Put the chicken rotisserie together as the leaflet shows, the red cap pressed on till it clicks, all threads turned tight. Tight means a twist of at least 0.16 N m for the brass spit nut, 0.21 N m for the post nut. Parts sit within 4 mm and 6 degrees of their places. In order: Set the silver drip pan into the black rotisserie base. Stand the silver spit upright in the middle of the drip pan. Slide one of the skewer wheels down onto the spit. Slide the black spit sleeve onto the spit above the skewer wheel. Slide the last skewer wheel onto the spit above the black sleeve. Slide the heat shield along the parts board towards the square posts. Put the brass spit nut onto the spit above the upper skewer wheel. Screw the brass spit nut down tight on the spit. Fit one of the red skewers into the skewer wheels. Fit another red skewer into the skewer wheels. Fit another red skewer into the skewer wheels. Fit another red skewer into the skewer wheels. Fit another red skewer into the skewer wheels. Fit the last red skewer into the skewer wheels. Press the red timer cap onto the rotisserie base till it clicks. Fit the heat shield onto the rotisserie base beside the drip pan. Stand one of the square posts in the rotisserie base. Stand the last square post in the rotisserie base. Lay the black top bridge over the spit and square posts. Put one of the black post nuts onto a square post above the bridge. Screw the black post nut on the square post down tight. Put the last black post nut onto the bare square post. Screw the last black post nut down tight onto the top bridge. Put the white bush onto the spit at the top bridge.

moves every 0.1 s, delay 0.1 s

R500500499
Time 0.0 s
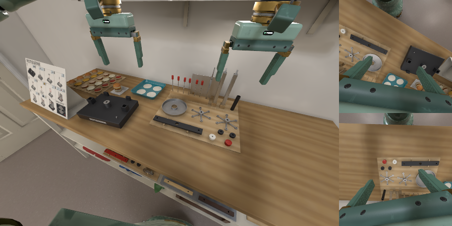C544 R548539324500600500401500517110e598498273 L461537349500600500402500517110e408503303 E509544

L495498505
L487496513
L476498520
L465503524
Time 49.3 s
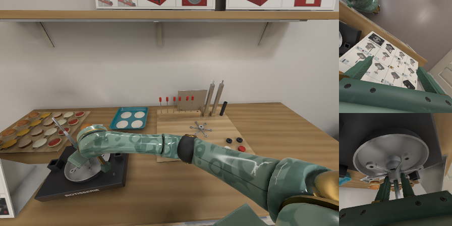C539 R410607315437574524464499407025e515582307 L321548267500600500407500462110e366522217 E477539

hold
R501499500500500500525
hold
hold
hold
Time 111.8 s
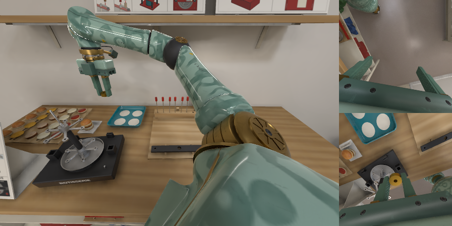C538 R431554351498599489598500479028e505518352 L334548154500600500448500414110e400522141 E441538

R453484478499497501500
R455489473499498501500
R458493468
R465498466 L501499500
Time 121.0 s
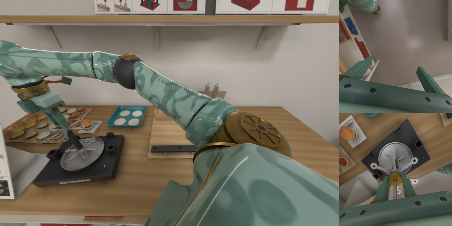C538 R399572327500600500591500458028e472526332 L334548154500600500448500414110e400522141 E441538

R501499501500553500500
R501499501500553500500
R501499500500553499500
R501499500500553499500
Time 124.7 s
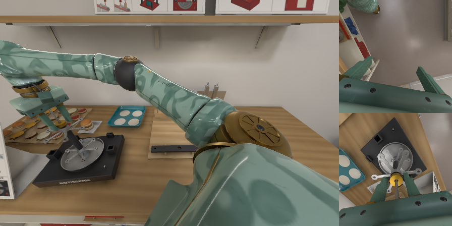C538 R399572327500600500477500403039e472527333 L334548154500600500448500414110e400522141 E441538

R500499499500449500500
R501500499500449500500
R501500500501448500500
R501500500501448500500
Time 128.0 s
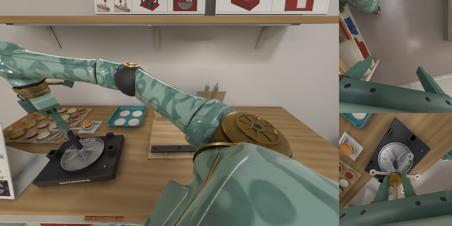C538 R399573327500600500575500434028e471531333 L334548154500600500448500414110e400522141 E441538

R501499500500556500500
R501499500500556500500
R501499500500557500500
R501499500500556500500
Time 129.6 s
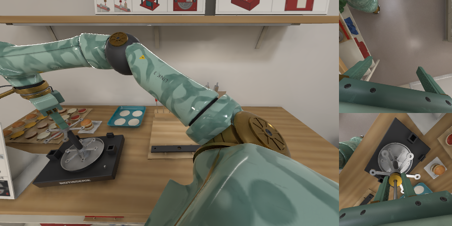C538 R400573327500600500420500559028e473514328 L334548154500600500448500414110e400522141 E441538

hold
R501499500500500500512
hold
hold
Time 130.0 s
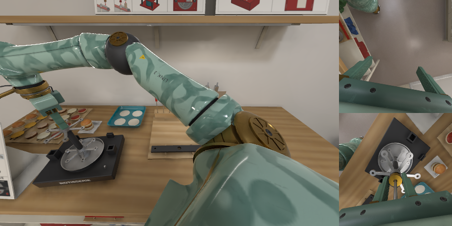C538 R400573327500600500420500560041e473514328 L334548154500600500448500414110e400522141 E441538

hold
R501500500500493500500
R501500500500480500500
R501500500500467500500
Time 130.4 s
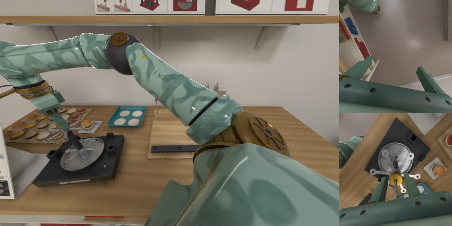C538 R400573327500600500416500554040e473514328 L334548154500600500448500414110e400522141 E441538

R500499500500457500500
R500500500500451500500
R501500500500449500500
R501500500501448500500
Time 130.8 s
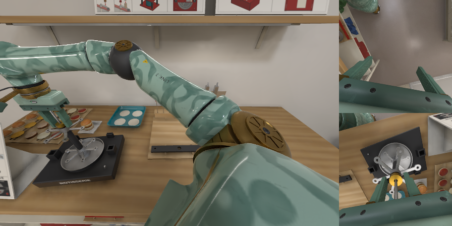C538 R400573327500600500400500491040e472518330 L334548154500600500448500414110e400522141 E441538

R500499500501448500500
R500499500500448500500
R501500500500448500500
R501500500500448500500
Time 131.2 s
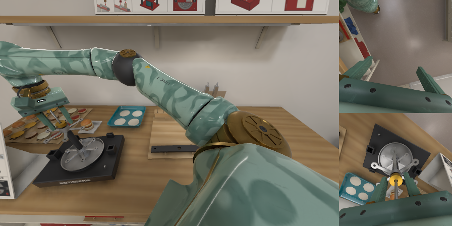C538 R400573327500600500435500424040e472523332 L334548154500600500448500414110e400522141 E441538

R500500500500449500500
R500500500500449500500
R501500499500448500500
R501500499501448500500e500508501
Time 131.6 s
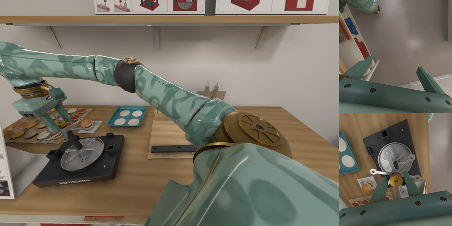C538 R399573327500600499506499400040e471528333 L334548154500600500448500414110e400522141 E441538

R501500500501448500500
R500499500500448500500
R500499499500449500500
R501500499500449500500
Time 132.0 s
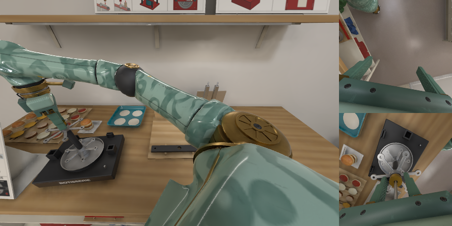C538 R400572327500600500574500433040e471532333 L334548154500600500448500414110e400521141 E441538

R501500500500448500500
R501500500500448500500
R501500499500448501500
R501500499500448501500
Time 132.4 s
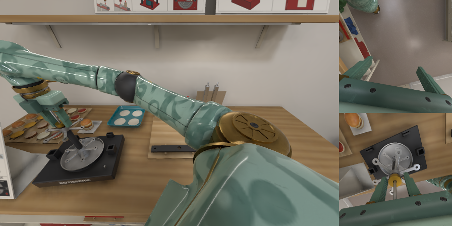C538 R400572327500600499600500504040e470536332 L334548154500600500448500414110e400521141 E441538

R501499500500448500500
R500500500500453500500
R500500500500462500500e499503498
R501500500500474500500
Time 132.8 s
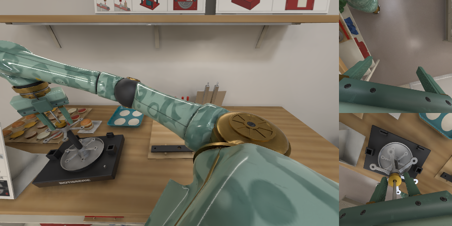C538 R400573327500600499572501569040e468541331 L334548154500600500448500414110e400521141 E441538

hold
hold
hold
R500499499500500500460
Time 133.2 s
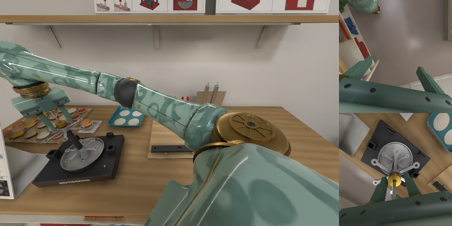C538 R400573327500600499560501580040e468541331 L334548154500600500448500414110e400522141 E441538

hold
hold
hold
R501499500500507501500
R501499500500520500500
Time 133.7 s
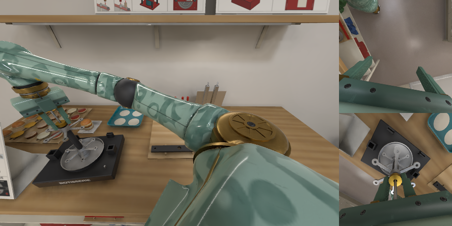C538 R400572327500600499560501580028e468541331 L334548154500600500448500414110e400522141 E441538

R500499500500535500500
R500499500500546500500
R500499500500552500500
R501499501500554500500
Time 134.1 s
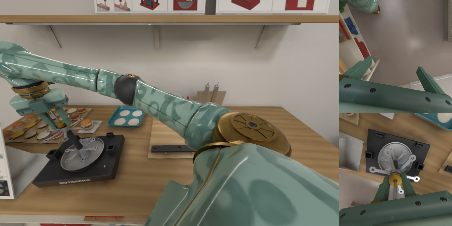C538 R400573327500600499590500544028e469538332 L334548154500600500448500414110e400522141 E441538

R501499501501555500500
R501499501501555500500
R501499501500555500500
R501499501500555500500
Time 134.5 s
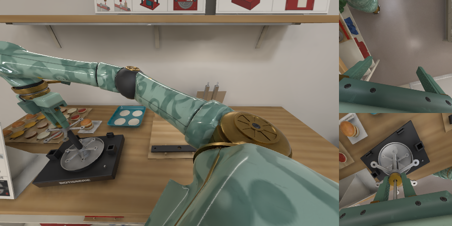C538 R400573327500600500594500465028e471533333 L334548154500600500448500414110e400522141 E441538

R501499501500555500500
R501499501500554500500
R501499501500554500500
R501499501500555500500
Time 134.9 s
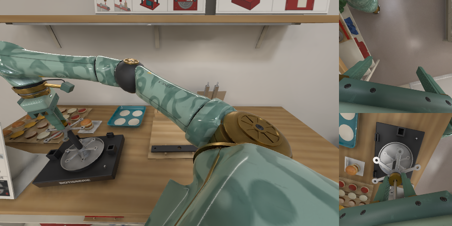C538 R399573327499600500539500408028e472528333 L334548154500600500448500414110e400522141 E441538

R501499501500555499500
R501499501500554499500
R501499500500554500500
R502499500501555500500
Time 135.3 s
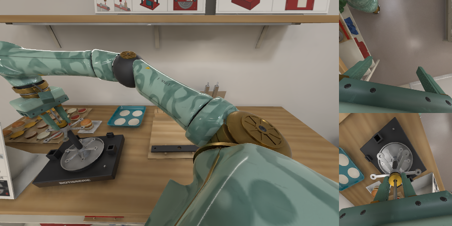C538 R399573327500600500460499408028e472524332 L334548154500600500448500414110e400522141 E441538

R502499500500555500500
R501499500500554500500
R501499500500554499500
R501499500500555499500
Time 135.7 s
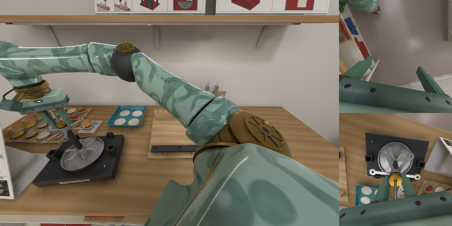C538 R400573327499600500406500466028e473519331 L334548154500600500448500414110e400522141 E441538

R501499500500550500500
R501499500500541500500
R501499500500527500500
R501499500500513500500
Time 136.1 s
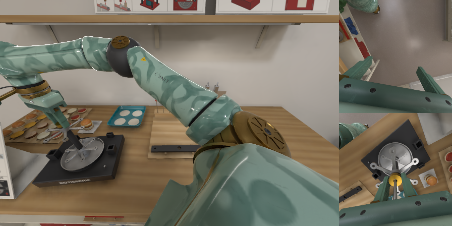C538 R400573327500600500407500537028e472515328 L334548154500600500448500414110e400522141 E441538

hold
hold
R501499500500499500511
hold
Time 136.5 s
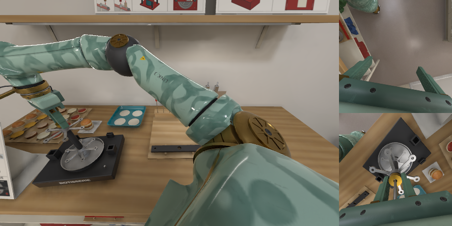C538 R400573327500600500412500548028e472515328 L334548154500600500448500414110e400522141 E441538

hold
hold
R500499499500498500500
R500499499500487500500
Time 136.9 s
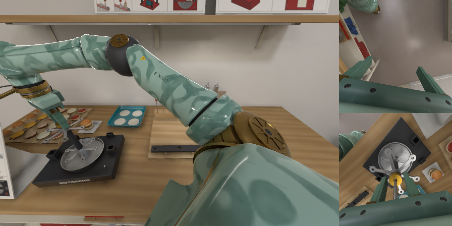C538 R400573327500600500412500547039e472515328 L334548154500600500448500414110e400522141 E441538

R501500500500474500500
R501500500500462500500
R501500500500453500500
R500500501500449501500
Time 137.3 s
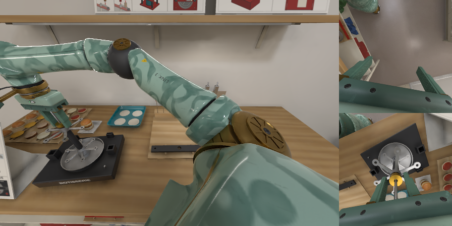C538 R400573327500600500400500505039e472517329 L334548154500600500448500414110e400522141 E441538

R500500500500449501500
R500500500500449500500
R501499500501448500500
R501500500501448500500
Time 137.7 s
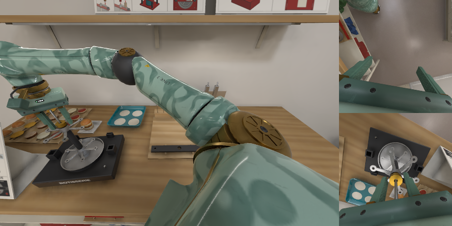C538 R399573327500600500425500434039e472522331 L334548154500600500448500414110e400522141 E441538

R500500500500449500500
R500500500500449500500
R500500499500448500500
R501500499500449500500
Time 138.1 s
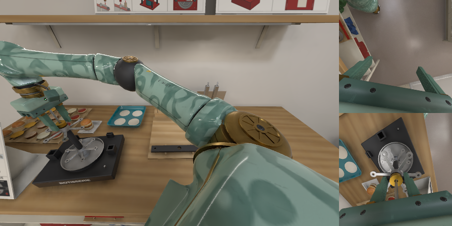C538 R399573327499600500492500400039e472527333 L334548154500600500448500414110e400522141 E441538

R501499499500449500500
R501499500500448500500e497507499
R500500500501448500500
R500500499501449501500
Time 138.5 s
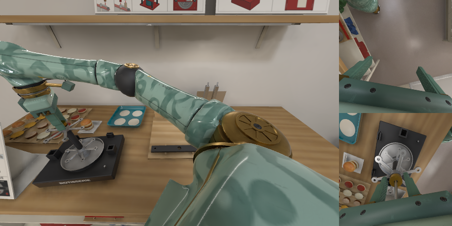C538 R399573327500600499564500423039e471532333 L334548154500600500448500414110e400522141 E441538

R501501499500449500500
R501500500500448500500
R501500500500450500500
R501499499500457500500
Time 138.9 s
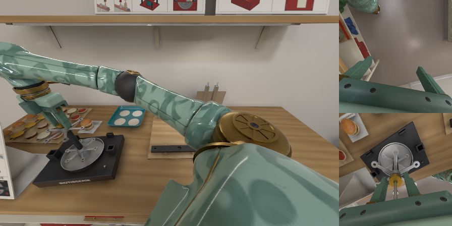C538 R399573327500600499599500489039e470536332 L334548154500600500448500414110e400522141 E441538

R500499499500467500500
R500500500500481500500
hold
R501499500
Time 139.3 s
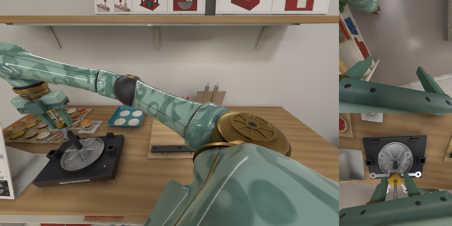C538 R399573327500600499596500529039e469539331 L334548154500600500448500414110e400522141 E441538

hold
R501499500500500500460
hold
hold
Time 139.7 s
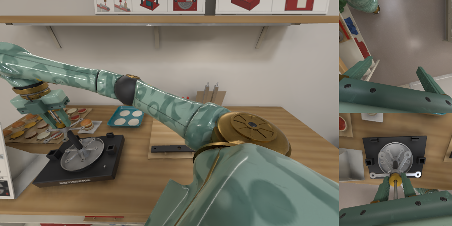C538 R399573327500600499596500529028e469539331 L334548154500600500448500414110e400522141 E441538

hold
R501500500500503500500
R500499500500513500500
R500499500500526500500
R501499500501539500500
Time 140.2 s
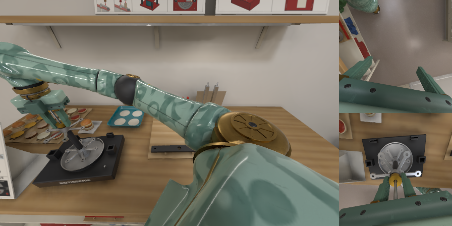C538 R399573327500600499598500522028e469539331 L334548154500600500448500414110e400522141 E441538

R501499500501548500500
R500499501500551500500
R500499501500552500500
R501499501500552500500
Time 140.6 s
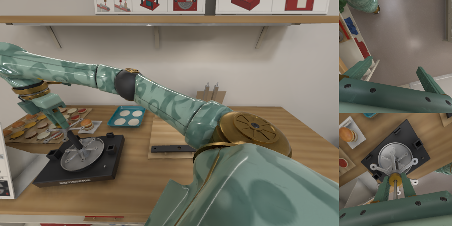C538 R399573327500600500590500457028e470534332 L334548154500600500448500414110e400522141 E441538

R501499501500552500500
R501499501500552500500
R501499501501552500500
R501499500501552500500
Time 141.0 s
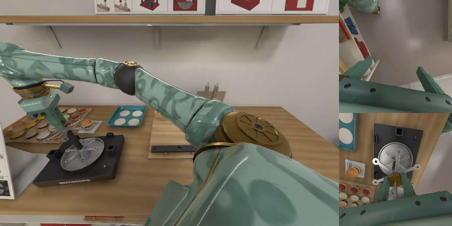C538 R399573327500600499534499406028e471530333 L334548154500600500448500414110e400522141 E441538

R501499501500552500500
R501499501500553500500
R500499501500554500500
R501499501500553500500
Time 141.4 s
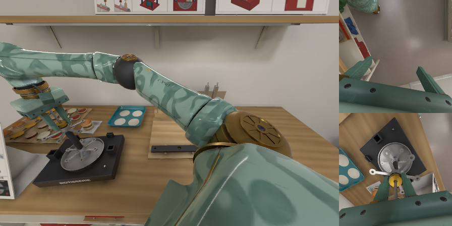C538 R399573327500600500459500409029e472525332 L334548154500600500448500414110e400522141 E441538

R501499501500552500500
R501499501500552500500
R501499501500551500500
R501499501500544500500
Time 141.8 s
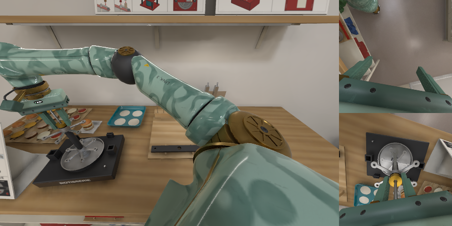C538 R399573327500600500407500463029e472521331 L334548154500600500448500414110e400522141 E441538

R501499501500536499500
R501499501500529499500
R501499501501525500500
R501499501501520500500e500492496
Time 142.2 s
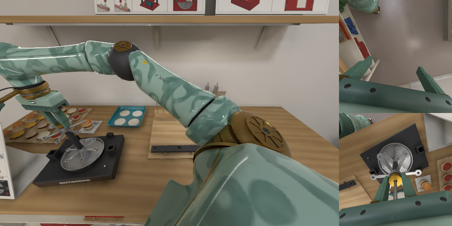C538 R399573327500600499402500518029e472518330 L334548154500600500448500414110e400522141 E441538

R501499501500515500500
R501499501500509500500
hold
hold
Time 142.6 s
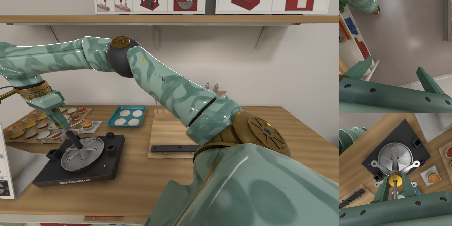C538 R400573327500600500408500540029e472516329 L334548154500600500448500414110e400522141 E441538

R501499500500497500500
R501499500500494500500
R501499500500492500500
R501499500500492500511
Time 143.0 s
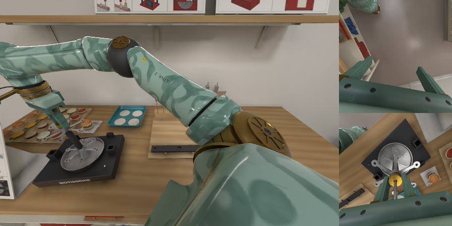C538 R400573327500600500407500537029e473516329 L334548154500600500448500414110e400522141 E441538

hold
hold
hold
R500498500500499500500
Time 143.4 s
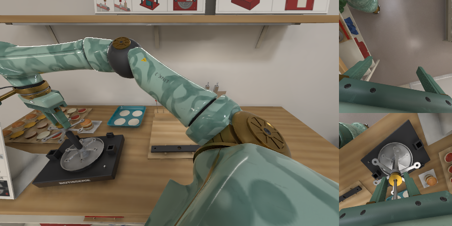C538 R400573327500600500405500530040e472516329 L334548154500600500448500414110e400522141 E441538

R501488500500495500500
R501477500500490500500
R501466499500486500500
R501462500500485500500e497496494
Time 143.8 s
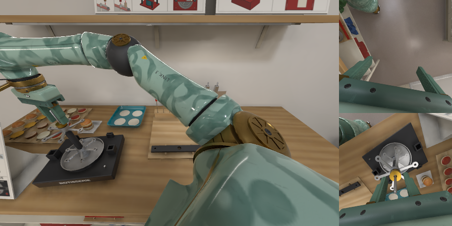C538 R400566327500600500402500520040e472515328 L334548154500600500448500414110e400522141 E441538

R504465504501487500500e499500499
R509475511501492500500e503495503
R518484522501499500500e515491513
R528491530502504499500e525494523
